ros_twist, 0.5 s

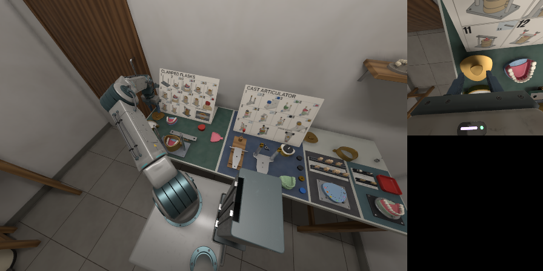R 480 -515 64, 0 1 -100, -100 6 0, 51. Base. Head -74 54. Camera -55 79 733, 17 -57 -80, -96 -28 0

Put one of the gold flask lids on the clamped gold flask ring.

twist: {linear: {x: -0.006, y: -0.002, z: -0.071}, angular: {x: -0.01, y: 0.00, z: 0.14}}
gripper: {position: 0.051}
cmd_vel: {linear: {x: 0.000, y: 0.000}, angular: {z: 0.000}}
head: {pan: 0.00, tilt: 0.00}
